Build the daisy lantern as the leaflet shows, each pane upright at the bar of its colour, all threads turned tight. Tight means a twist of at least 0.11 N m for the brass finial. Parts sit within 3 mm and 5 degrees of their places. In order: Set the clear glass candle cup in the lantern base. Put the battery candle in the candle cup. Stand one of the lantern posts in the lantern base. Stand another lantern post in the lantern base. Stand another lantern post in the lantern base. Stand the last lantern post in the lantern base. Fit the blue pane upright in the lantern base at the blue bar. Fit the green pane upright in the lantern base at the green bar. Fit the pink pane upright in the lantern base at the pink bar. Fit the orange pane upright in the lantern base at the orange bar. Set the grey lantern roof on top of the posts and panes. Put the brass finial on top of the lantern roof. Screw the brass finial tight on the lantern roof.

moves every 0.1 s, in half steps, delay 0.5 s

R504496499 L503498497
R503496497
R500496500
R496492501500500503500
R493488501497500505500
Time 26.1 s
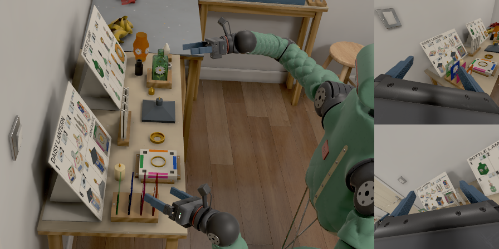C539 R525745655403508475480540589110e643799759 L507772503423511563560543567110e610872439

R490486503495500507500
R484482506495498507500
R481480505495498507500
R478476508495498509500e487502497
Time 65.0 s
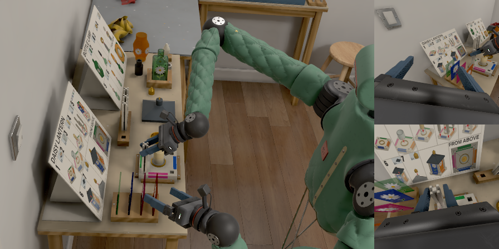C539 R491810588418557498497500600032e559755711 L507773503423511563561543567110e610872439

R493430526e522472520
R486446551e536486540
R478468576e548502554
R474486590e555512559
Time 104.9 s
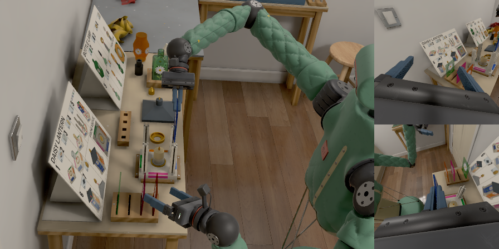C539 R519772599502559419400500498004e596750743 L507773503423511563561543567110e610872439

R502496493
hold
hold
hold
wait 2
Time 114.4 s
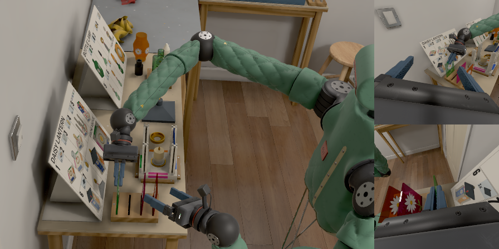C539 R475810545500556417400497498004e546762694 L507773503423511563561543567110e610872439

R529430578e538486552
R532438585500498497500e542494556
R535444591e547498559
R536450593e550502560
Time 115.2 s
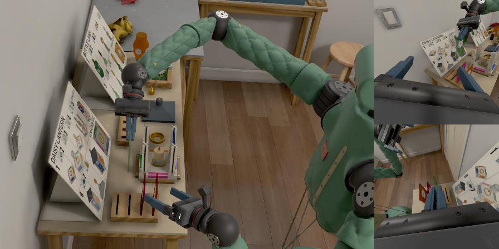C539 R483777568501556417400498497004e560748711 L507773503423511563561543567110e610872439

R521504553
R512516527
R505520506
R503514497
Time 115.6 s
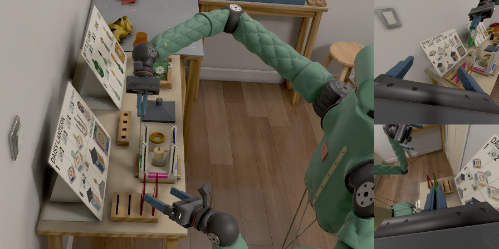C539 R492769591502556417400499498004e577748729 L507772503423511563561543567110e610872439

hold
hold
hold
hold
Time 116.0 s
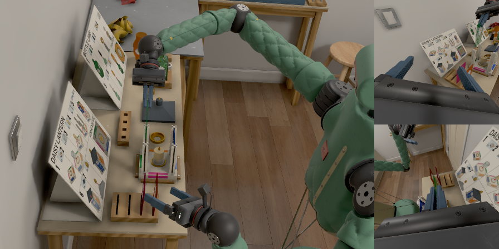C539 R494771598502556417400500498004e582750733 L507772504423511563561543567110e610872439

hold
hold
hold
R500496494
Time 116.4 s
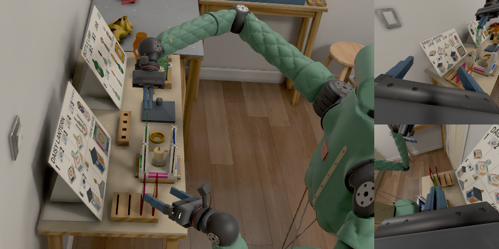C539 R494772598502556417400500498004e582751734 L507773504423511563561543567110e610872439

hold
R502496496
hold
hold
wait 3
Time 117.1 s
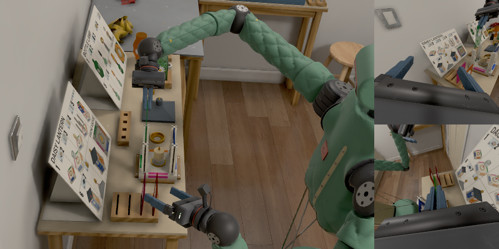C539 R494772598502556417400500498004e581751733 L507773503423511563561543567110e610872439

hold
R503498500
R504502502
R503506500
R503508497
R503508497
R503506500
R503506500
R503508497
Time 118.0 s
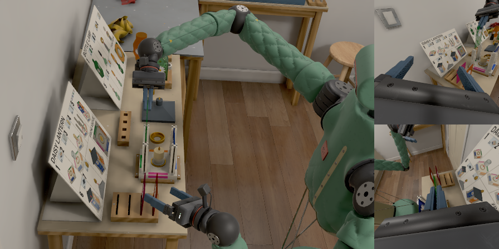C539 R494773598502556417400500498004e582752734 L507773503423511563561543567110e610872439

R503508497
R502504499
R502500499
hold
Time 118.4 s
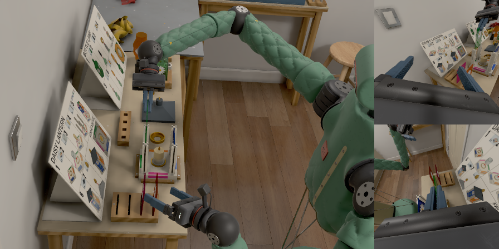C539 R494775598502556417400500498004e582752734 L507773503423511563561543567110e610872439

hold
R502508499e492498494
R502524499e489508493
R503546497e488524495
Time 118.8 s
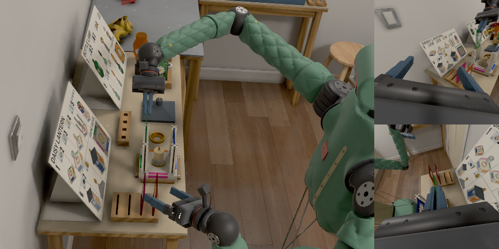C539 R494777598502556417400500498004e582753734 L507773504423511563561543567110e610872439

R504564499e488530495
R503572500e488532495
R502572499e486532493
R503564497e491526495
R504554499
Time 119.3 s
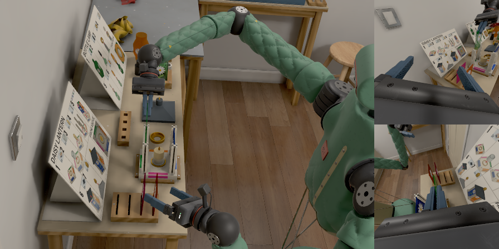C539 R494780598502556417400500498004e582754734 L507772503423511563561543567110e610871439

R503536500
R502520499
R502512499
R502508499
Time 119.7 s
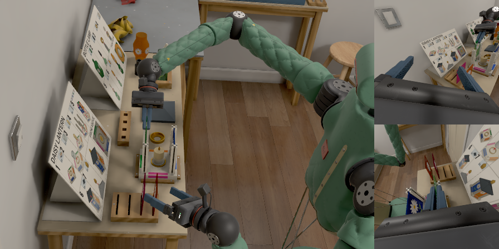C539 R494798598502556417400500497004e581761734 L507772504423511563560543567110e610872439

R502504499
hold
hold
R502496499
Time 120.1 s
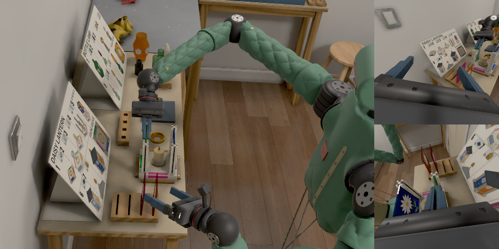C539 R494806598502556417400500498004e581763734 L507773504423511563561543567110e610872439

hold
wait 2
R503498497500500500514
hold
hold
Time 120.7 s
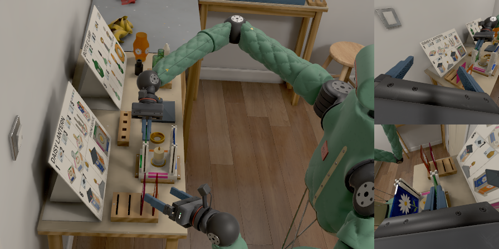C539 R494806598502556417400500498004e581764734 L507773503423511563561543567110e610872439

hold
R502496499
hold
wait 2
R502486499
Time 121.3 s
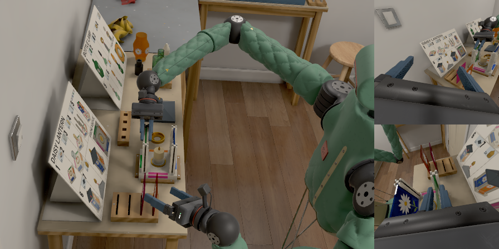C539 R494807598502556417400500498018e581764734 L507772504423511563561543567110e610872439

R503472497
R504458492501500502500
R503452479503500500504
R503458451506500500500
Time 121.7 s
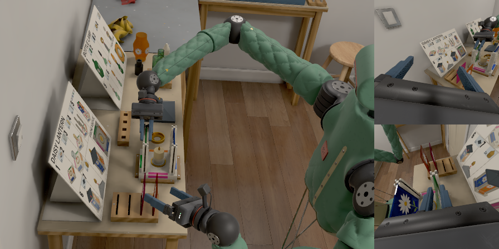C539 R494806598502556417400500498018e580764734 L507773503423511563561543567110e610872439

R504472424510500502500e446462448
R504486408513500503500e439452436
R503492401513502503500
R504500402511502501500
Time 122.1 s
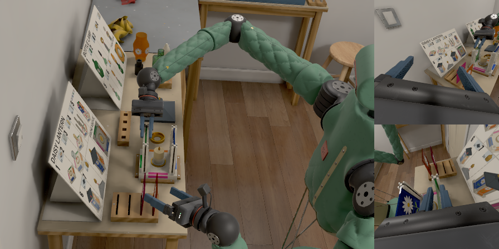C539 R494802597502556417400500498018e581762734 L507773504423511563561543567110e610872439

R506502404511500501500
R506506404513500503500e438460414
R504512411511500504500e445462416
R505520425510500502500
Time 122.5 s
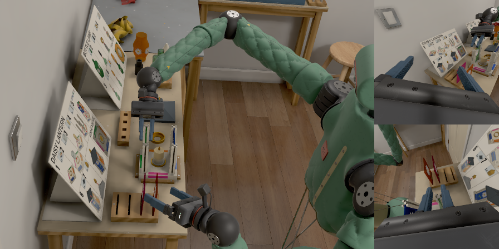C539 R495796580501562422400499498022e569751722 L507773503423511563560543567110e610872439

R503528448507502502500
R502526472
R502518493
R503510500500500500500
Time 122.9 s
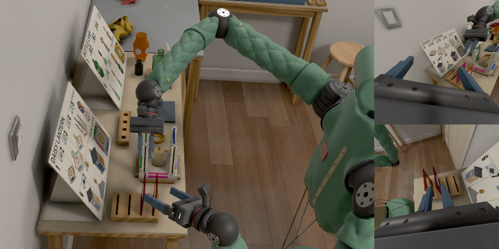C539 R495797559500569428400498498022e557741705 L507773503423511563561543567110e610872439

hold
hold
hold
hold
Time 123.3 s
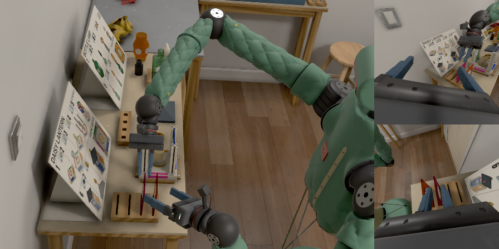C539 R495803549499572430400497498022e553740698 L507773503423511563561543567110e610872439

hold
hold
R503496503
R502496506
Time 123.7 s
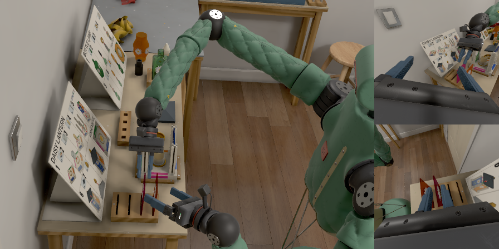C539 R495804549499572431400497498022e553740698 L507773503423511563560543567110e610872439

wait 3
R502506496
R502516493
R501526489500498500500
R501530486
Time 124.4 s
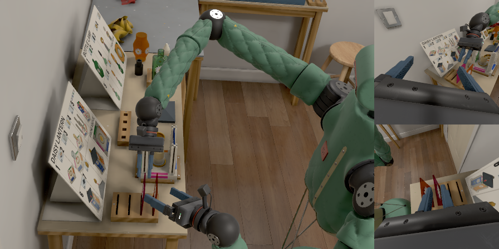C539 R495804550499572430400497498022e553740698 L507773503423511563561543567110e610872438

R503524487
R502514493
R502504499
hold
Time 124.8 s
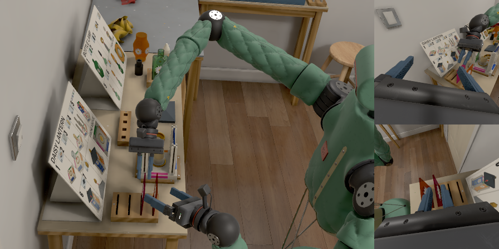C539 R495806549499572431400497498022e552741698 L507773503423511563561543567110e610872439

R501498502500500503478
hold
R503496500500500500500
hold
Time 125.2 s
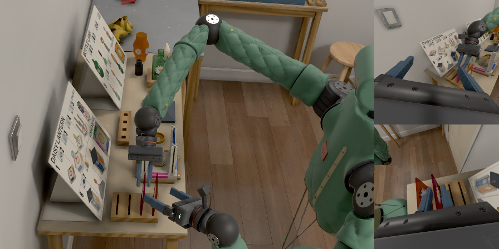C539 R495812546500572431400498497022e550744695 L507773503423511563561543567110e610872439

hold
hold
R501480502e496498493
R501462502
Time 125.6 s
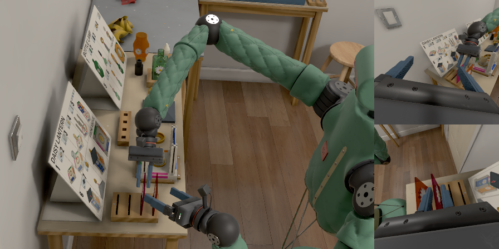C539 R495812546499572430400496497005e550744695 L507773503423511563561543567110e610872438

R502446506500506500500
R505440512500512500500
R505440522500522500500
R507448530500532500500e533426511
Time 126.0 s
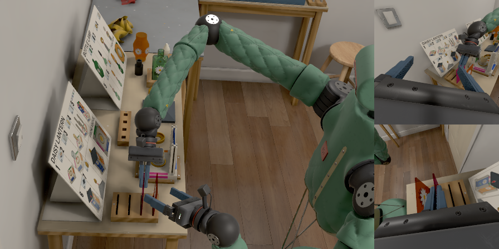C539 R495811546500572430400497497004e550743695 L507773503423511563561543567110e610872438

R507458533500538500500e539412506
R508464535500538500500e542406494
R508468535500538500500
R508468535502538499500e543410482
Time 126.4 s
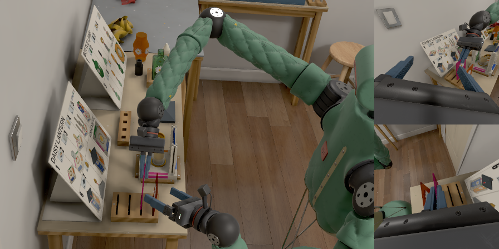C539 R495800548493572431400497507004e554734697 L507773503423511563561543567110e610872438

R507466536502540499500e536434490
R507468536499540498500e525470505
R508470538499540498500e517496517
R508470538499538498500e506522529
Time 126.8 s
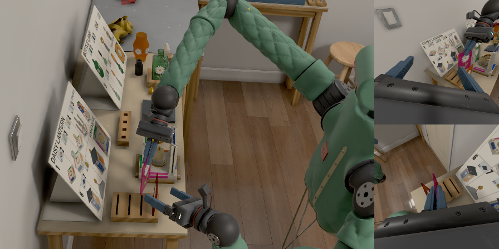C539 R497793555477572434405497531004e563717699 L507773503423511563560543567110e610872439

R508468538500538500500e503528531
R509468539500540500500
R511468538499540498500
R511466538499540498500
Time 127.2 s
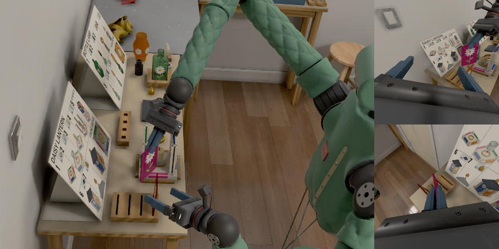C539 R498786563457572446420498560004e574700699 L507773503423511563561543567110e610872439

R511468538500538500500e515476493
R511468538500538500500e514472488
R511468538500540500500e513472487
R511468538500538500500e511474485
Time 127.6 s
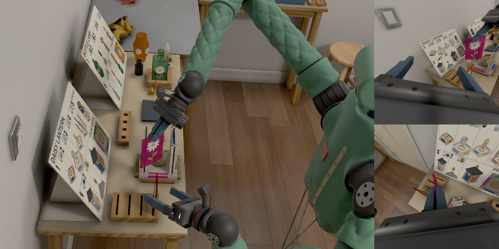C539 R499780571445572458438499579004e576703704 L507773503423511563561543567110e610872439

R512470537500538500500e508476485
R512474537500536500500e507476484
R510490531500528500500e500484484
R508506522500520500500e493496485
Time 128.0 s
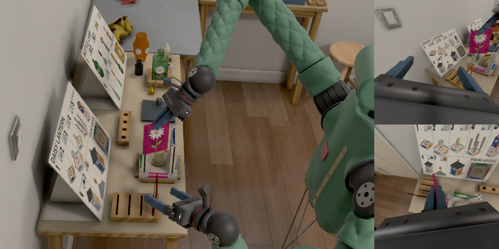C539 R501773580434572478467499594004e583695704 L507773503423511563560543567110e610872439

R505518512500512500500e484504487
R503520503e481510490
R503512500e484508493
R504502502
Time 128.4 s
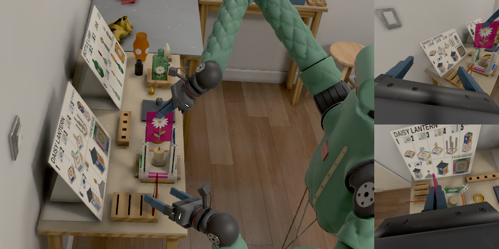C539 R503768587431572493490500600004e586691703 L507773503423511563561543567110e610872439

hold
hold
hold
hold
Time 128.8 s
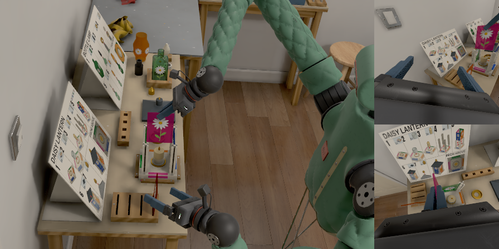C539 R504773589431572498497500600004e585690701 L507773503423511563561543567110e610872439

hold
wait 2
R503498500
R506500500
R508504501
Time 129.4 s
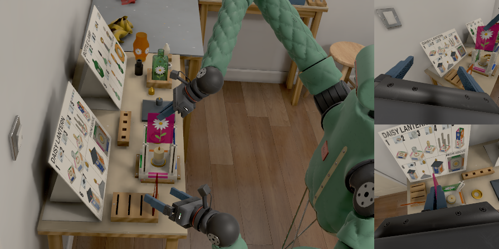C539 R504773589431572498497500600004e585690701 L507773503423511563561543567110e610872439

R506506500
R503508500
R503508500
R503508500
R503508503
R503508503
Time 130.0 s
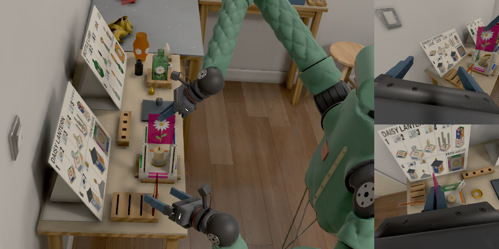C539 R505774589431572498497500600004e584690701 L507773503423511563561543567110e610872439

R503508500e482520500
R503506500e480522501
hold
hold
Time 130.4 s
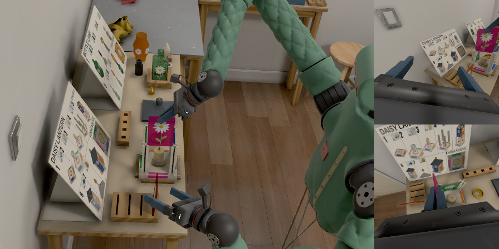C539 R505776589431572498497500600004e583692701 L507773503423511563561543567110e610872439

hold
hold
R501508502
R501526502
